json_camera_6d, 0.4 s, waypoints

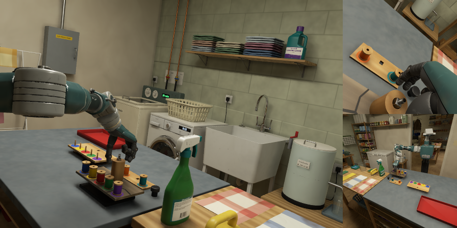R -183 158 1020, -15 98 15, 70 0 72, 65, tips 15 7 124, 24 87 126, 6 86 125, -10 40 66, -21 39 59. Base. Camera 454, 15 -98 -15
{"arm": {"position": [-0.183, 0.158, 1.020], "rotation": [-0.699, -0.213, 0.682, 0.698, 0.000, 0.716], "gripper": 0.065, "thumb": [0.015, 0.007, 0.124], "index": [0.024, 0.087, 0.126], "middle": [0.006, 0.086, 0.125], "ring": [-0.010, 0.040, 0.066], "little": [-0.021, 0.039, 0.059]}, "base": [0.000, 0.000, 0.000]}

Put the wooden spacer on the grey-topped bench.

{"arm": {"position": [-0.185, 0.165, 1.021], "rotation": [-0.700, -0.213, 0.682, 0.698, -0.001, 0.716], "gripper": 0.057, "thumb": [0.015, 0.010, 0.125], "index": [0.024, 0.086, 0.126], "middle": [0.006, 0.084, 0.125], "ring": [-0.010, 0.040, 0.066], "little": [-0.021, 0.039, 0.059]}, "base": [0.000, 0.000, 0.000]}
